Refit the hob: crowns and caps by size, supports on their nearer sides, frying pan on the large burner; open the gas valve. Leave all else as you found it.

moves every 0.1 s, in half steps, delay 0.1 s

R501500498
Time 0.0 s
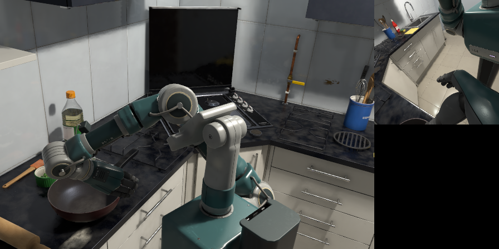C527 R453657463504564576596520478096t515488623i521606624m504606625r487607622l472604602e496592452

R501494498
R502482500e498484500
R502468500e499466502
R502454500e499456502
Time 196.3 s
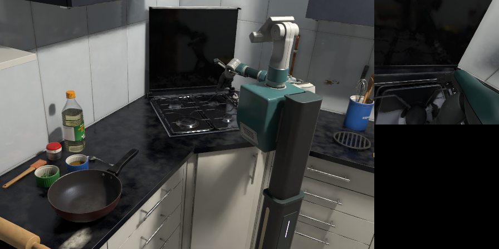C527 R554691752464593509525501597096t515488623i521604625m504606625r488606622l472603603e625649663

hold
R499494496t500508502i500497501m500497500r500497500l500498501
R499480494500498500500t500514502i500491501m500492500r500492500l500495503
R495464487499494502500t500516501i500488500m500488500r500488500l500491504
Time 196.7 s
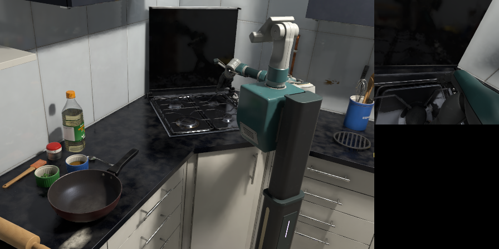C527 R554690752464593509525501597096t515491624i521603625m504604625r488605622l473601604e625648663

R485446473497488503500t500512500i500490500m500488500r500489500l500489504
R473438457495484505500t499510499i500491499m500488500r500489500
R460448438495480505500t499505500i500489500m500488500r500489500l500491502
R450468422493480506500t500504500i500501500m500499500r500493500l500498501
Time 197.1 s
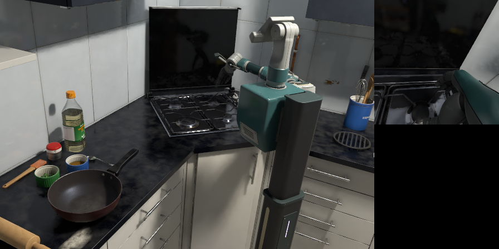C527 R549678744460591502514504599063t515509624i521586625m504587625r488588622l473588609e628645663

R444486413493480506500t501510500i500498500m500499500r500494500l500497500
R441496411493480506500t500502500i500497500m500497500r500498500
R441500411493482506500t500501500i500496500r500497500l500497500
R441500411495482505500t500499500i500499500m500499500l500499500
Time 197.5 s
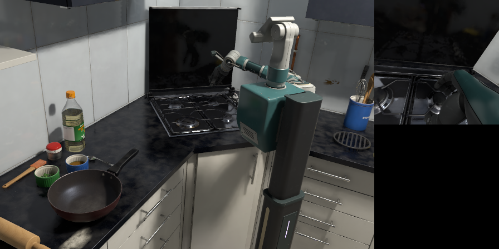C527 R538677728457590493501508600055t515514624i521584625m504584625r488584622l473585609e630646663

R441500409495482505500t500508500i500497500m500499500
R443500409493480506500t500499500i500498500m500498500e483520498
R443500411493480506500t500503500i500497500
R441500411495482505500t500495500i500500499
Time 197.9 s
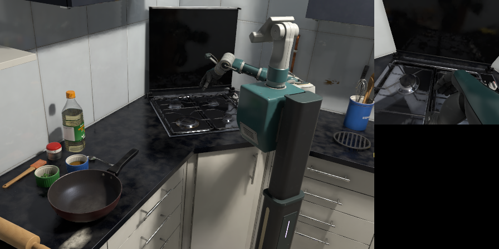C527 R525677709455588483487512598051t515516625i521581626m504582625r488582622l472584609e627649662

R441500411495482505500t500497500i500501500
R441500411493482506500i500501500
R441498411493482506500
R443498411495482505500
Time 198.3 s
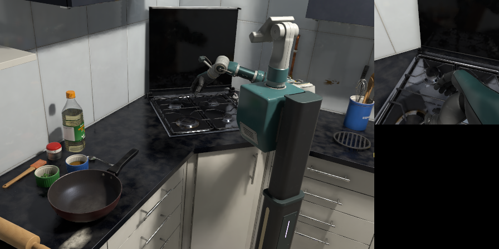C527 R513677691454585474474515595054t515513624i521582625m504581625r488582622l472584609e621651662

R447500416495482505500
R451500426495484503500
R461500444497488503500
R474500461499492502500
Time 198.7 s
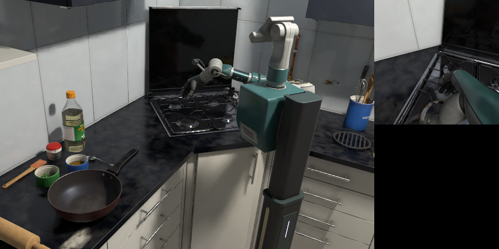C527 R501676674455582466462517591054t515513624i521582625m504581625r488582622l472584609e614653662

R489500480
hold
R499498496
hold
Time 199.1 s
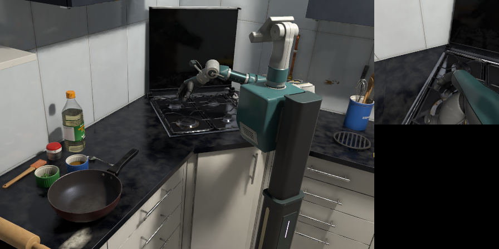C527 R499677671455582464460517590054t515513624i521582625m504581625r488582622l472584609e613653661

hold
B500500506
B499501515
B497501527
B496502538
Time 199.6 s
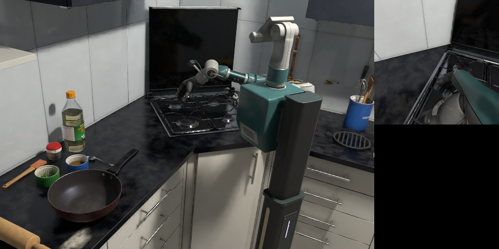C527 R494677667456582462456517588054t515513624i521582625m504581625r488582622l472584609e608653662

B496503548
B496503556
B495503564
B494503570
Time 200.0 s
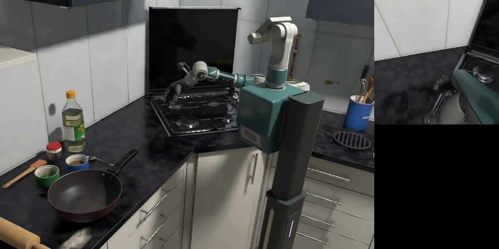C527 R479677650462582457445517582054t515513624i521582625m504581625r488582622l472584609e589653661

B493504575
B493504579
B493504581
B493503581
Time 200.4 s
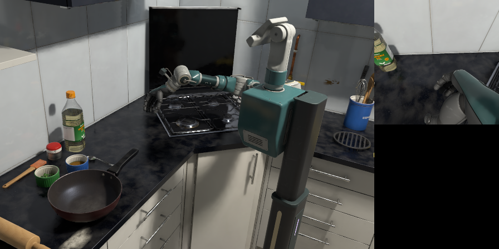C527 R456676615474582449426517565054t515513624i521582625m504581625r488582622l472584609e563653654

B493504580
B493504577
B493504573
B494503567
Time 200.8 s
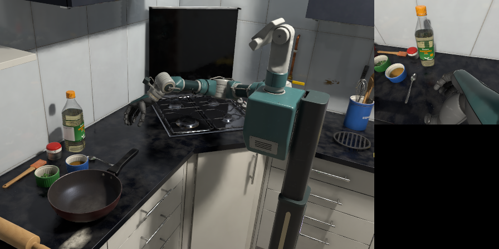C527 R445677583485582444414517548054t515513624i521582625m504581625r488582622l473584609e540653641

B495502560
B496502552
B496502542
B497502532
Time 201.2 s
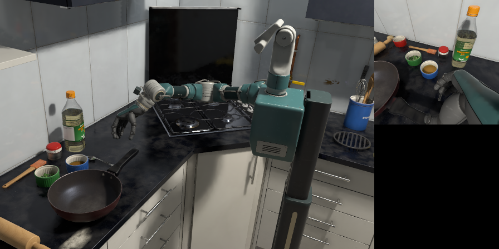C527 R441676555495582443407517533054t515513624i521582625m504581625r488582622l473584609e525653630

B498501521
B499501511
hold
hold
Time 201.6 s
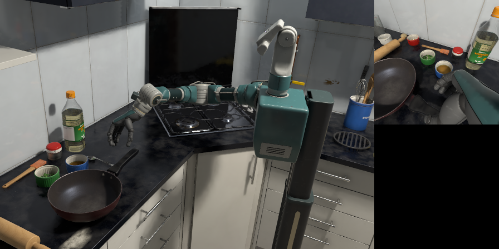C527 R441676546498582443406517528054t515513624i521582625m504581625r488582622l473584609e522653626

hold
hold
hold
R502512491
R504526485
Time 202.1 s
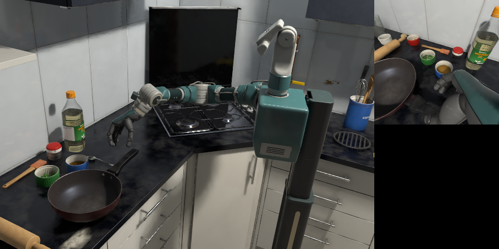C527 R441677546498582443406517528054t515513624i521582625m504581625r488582622l472584609e522654626

R504540476
R504548472
R504552472
R504550476
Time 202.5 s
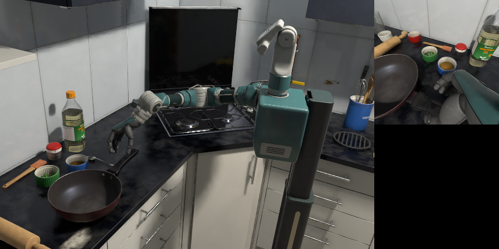C527 R441686542498582443406517528054t515513624i521582625m504581625r488582622l472584609e522659623

R504544483
R503540489
R502538491
R502538493
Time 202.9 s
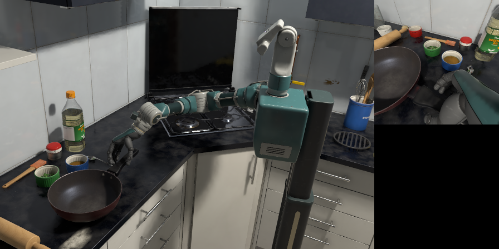C527 R442695539498582443406517528054t515513624i521582625m504581625r488582622l472584609e522663621

R503534495
R503528497
R501516498
hold
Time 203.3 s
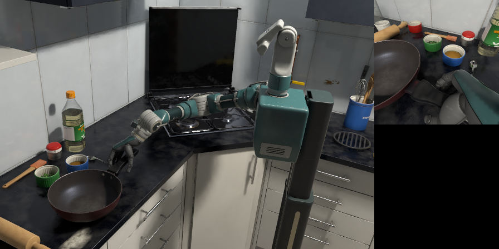C527 R442702538498582443406517528054t515513624i521582625m504581625r488582622l472584609e523666621

hold
Rt500503500i500497500m500497500r500497500l500498500
Rt500505500i500495500m500495500r500495500l500496500
Ri500495500m500495500l500496500
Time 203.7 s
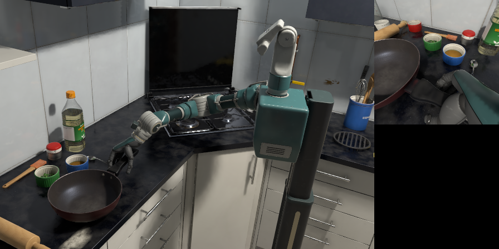C527 R442702538498582443406517528049t515515625i521579625m504579625r488579622l473582609e523666621

Rt500504500i500495500m500495500r500495500l500496500
Rt500504500i500495500m500495500r500495500l500496500
Rt500504500i500495500m500495500r500495500l500496500
Rt500504500i500495500m500495500r500495500l500496500
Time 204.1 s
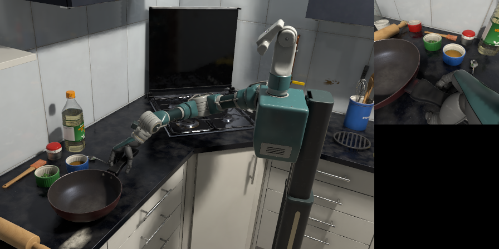C527 R442702538498582443406517528037t515520625i521572625m504572625r488573622l472576609e523666621

Rt500504500i500495500m500495500r500495500l500496500
Rt500504500i500495500m500495500r500495500l500496500
Rt500505500i500495500m500495500r500495500l500495500
Rt500505500i500495500m500495500r500495500l500495500
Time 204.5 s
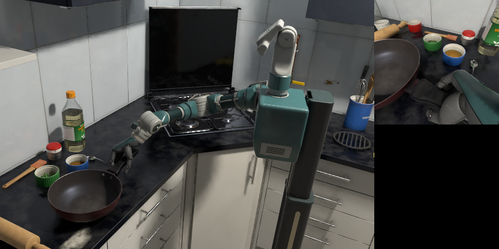C527 R442702538498582443406517528027t515524625i521567625m504566625r488567622l472571609e523666621

Rt500505500i500495500m500495500r500495500l500495500
Rt500505500i500495500m500495500r500495500l500495500
Rt500505500i500495500m500495500r500494500l500495500
Rt499505500i500495500m500494500r500494500l500494500
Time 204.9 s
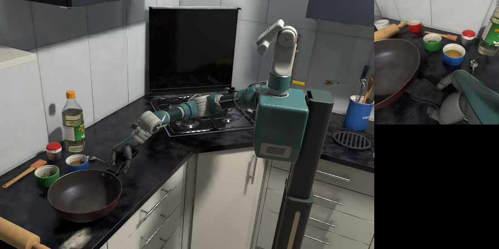C527 R442702538498582443406517528015t516530625i521561626m504560626r488561622l472565609e523666621

Rt499500500i500500499m500494500r500494500l500494500
Rm500494500r500494500l500494500
Rm500494500r500494500l501494500
Rt501512497i500494499m500498499r500497500l501495500
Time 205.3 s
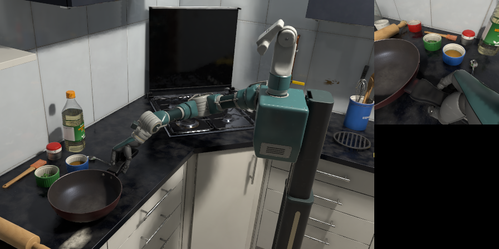C527 R442702538498582443406517528011t515530625i521561625m504552626r488552622l472556610e523666621

Rt502521493i499488497m500498497
Rt503528489i499484495m500497496
Rt502521491i499484494
Rt501516494i500485494
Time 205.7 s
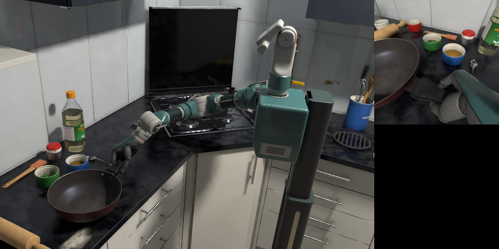C527 R442703538498582443406517528000t516542621i520558624m504549622r488552622l473554609e523666621

Ri500485494
Rt500515494i500486495
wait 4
R501496498
hold
hold
R501496498t499515494
hold
R501494498
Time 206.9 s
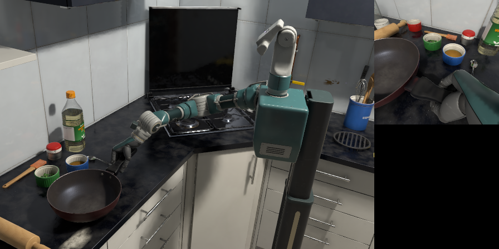C527 R442702538498582443406518528000t516541622i520557624m504549622r488552622l473554609e523665620

R503486497
R506472499
R506456501t499514494i500485494
R508442500
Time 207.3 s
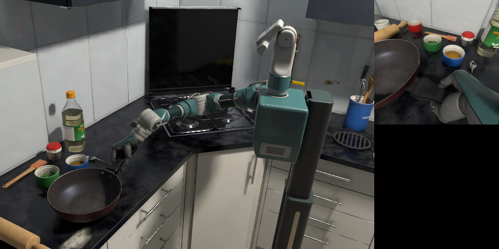C527 R442698539499583444406518529000t515540622i520558624m504549622r488552622l473554609e522663621

R510430500t499515494i501486495
R515428501
R519432503i500485494
R528440504495502503500
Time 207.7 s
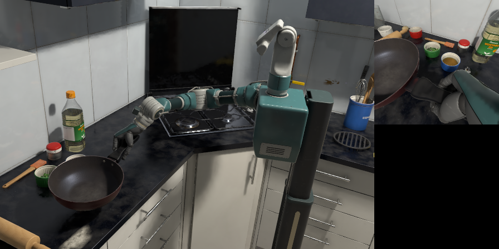C527 R446683539499583445406517529000t515540622i520557624m504549622r488552622l473554609e521656623

R532456505495508503500
R534470504495516503500
R540478505494522501500
R547482507495524503500
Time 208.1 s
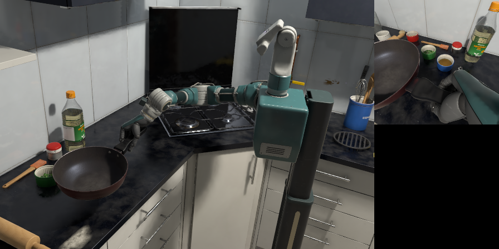C527 R452677540493583445409518539000t515540622i519556624m504549622r488552622l472554609e522654626

R553486508495524503500
R558490509495526503500
R560492508495526503500
R558492509495526503500e512520507
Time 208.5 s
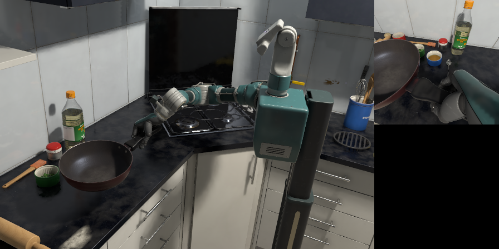C527 R463676543482583447418517555000t515540622i519556624m504549622r488552622l472554609e524655628

R555494507495524503500
R551494506497522505500
R542494504497518505500t498515495
R534494504497514503500e501492506
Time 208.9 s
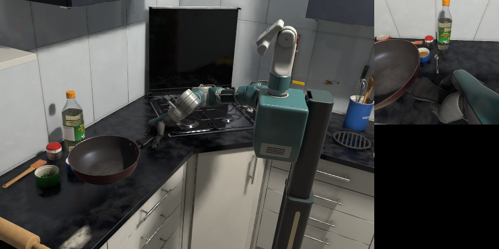C527 R473675545474583451428517568000t514539622i519556624m504549622r488552622l472554609e524657627

R525494502497510503500e500482510
R517494502497508505500e502486510
R510496500t500517493e504494509
R505498497496500507500
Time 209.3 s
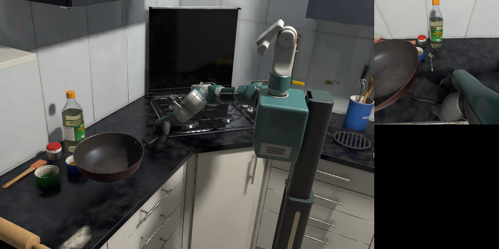C527 R477675546471583453433518572000t513539623i519556624m504549622r488552622l472554609e523654628

hold
R501494498496500507500
R502496500496500507500
hold
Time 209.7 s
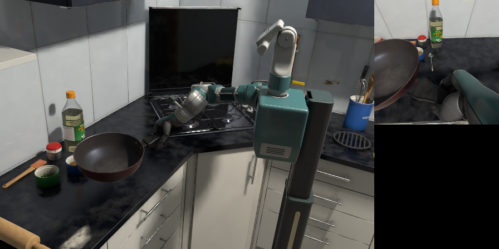C527 R477675545470582452432518571000t513539622i519556624m504549622r488552622l472554609e523654628

Rt500515494i501485494
hold
R501494498496500507500
B500500498
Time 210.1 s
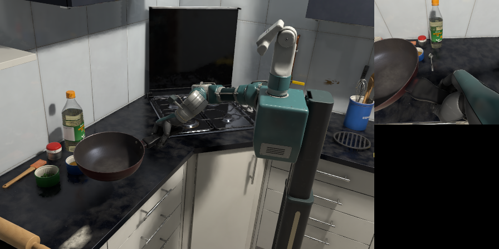C527 R477675545470582451432517571000t513539622i520556623m504549622r488552622l472554609e524654628

B500499491
B500498481
B500497470
B500496461
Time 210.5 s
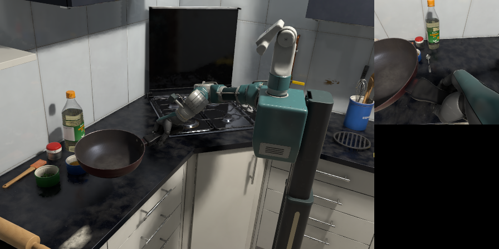C527 R477675552467582453435517574000t513539622i520556623m504549622r488552622l472554609e529654633

B499495453
B499494445
B499493437
B500493431
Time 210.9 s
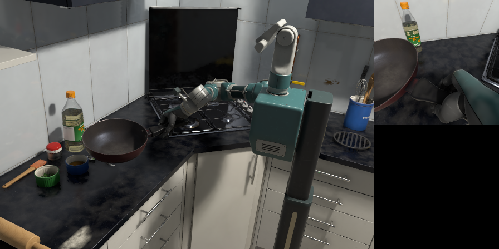C527 R483674573460582459448517584000t513539622i520556623m504549622r488552622l472554609e546654644

B499492426
B499492423
B499492420
B499492418
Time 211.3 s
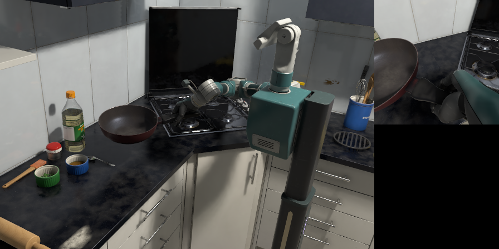C527 R495674600452582469468517593000t513539622i520556623m504549622r488552622l472554609e573654656

B499491417
B499491418
R501496498498500507500 B499492421
B499492424
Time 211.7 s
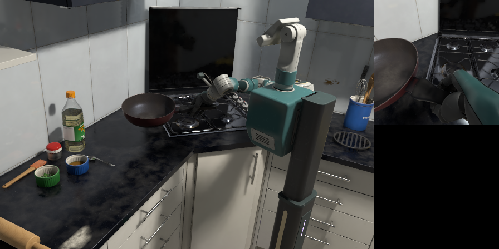C527 R515674626445582481492517598000t513539622i520556623m504549622r488552622l473554609e604654661

B499493429
B499493434
B499494441
B500495449
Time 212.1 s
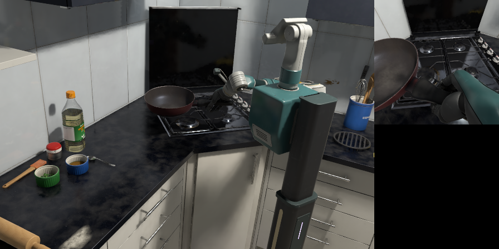C527 R536674643443581492511518598000t513539622i520556623m504549622r488552622l473554609e630654660

B500496457
B500496466
B500497476
R499496496503500505500t501516494 B500498486
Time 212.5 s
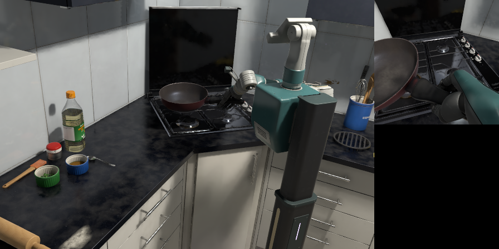C527 R548674650442581498522518596000t513539622i520556623m504549622r488552622l473554609e643654657

hold
hold
hold
hold
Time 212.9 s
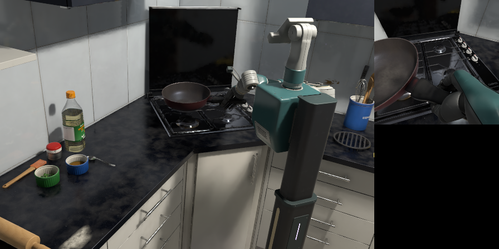C527 R549675651442582498522518596000t513539622i520556623m504549622r488552622l473554609e644654657

hold
R506506499e514490499
R511518502e525484500
R513528503e530494497
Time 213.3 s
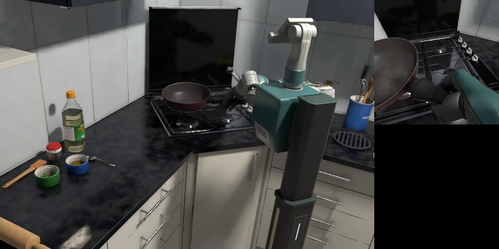C527 R550678651442582499523517596000t514539622i520556623m504549622r488552622l473554609e646652657

R513530503e529510491
R510528500e524518488
R508526498e518518489
R503522497e515514492
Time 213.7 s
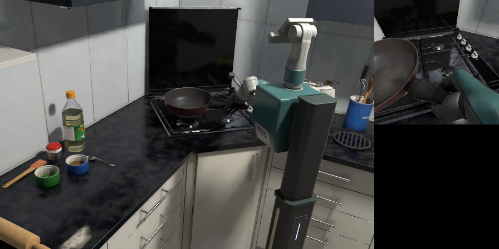C527 R552684652442582499523517596000t514539622i520556623m504549622r488552622l473554609e650654656

R501518498e510512491
R500508500e509508494
Re505506497
hold
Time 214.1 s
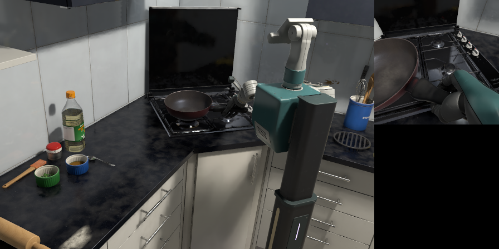C527 R552687652442582499523517596000t513539622i520556623m504549622r488552622l473554609e651656656

hold
hold
R499498496
R499502496t502516494i500485494
R500506498
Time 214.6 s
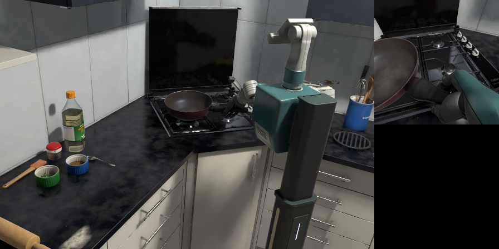C527 R552687652442582499523517596000t514539622i520556623m504549622r488552622l473554609e651656656

R500506498
R501506498
R501506496
R499504496
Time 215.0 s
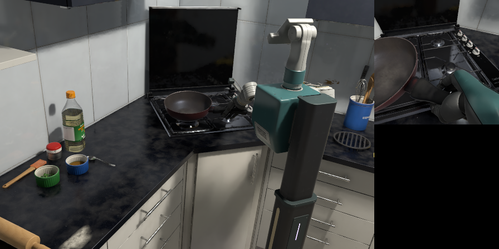C527 R552689652442582499523517596000t514538623i522555623m504549622r488552622l473554609e652657655

R500504498
R500504498
R500506498
R499508496
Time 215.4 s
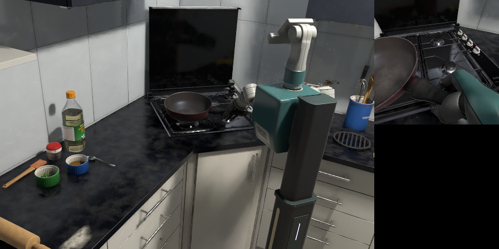C527 R552691652442581499523517596000t515538623i522555623m504549622r488552622l473554609e652658655

R499508496
R500508498
R500508498
R499494496503500503500
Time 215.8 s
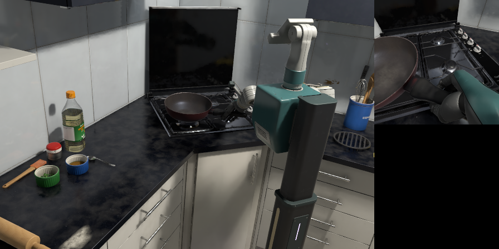C527 R553693652441581499522517596000t516539622i522555623m504549622r488552622l473554609e653659654

hold
R497490497
hold
hold
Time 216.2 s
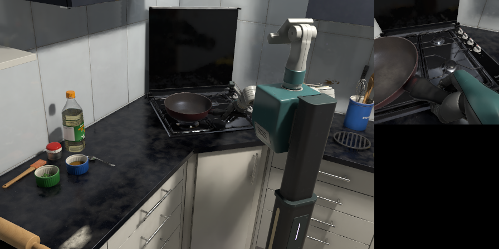C527 R552692652441581499523517596000t515539622i522554623m504549622r488552622l473554609e652659654

hold
R500498498500500502500
R498502499499500496500t500512496i498489496
Rt500504499i499496499
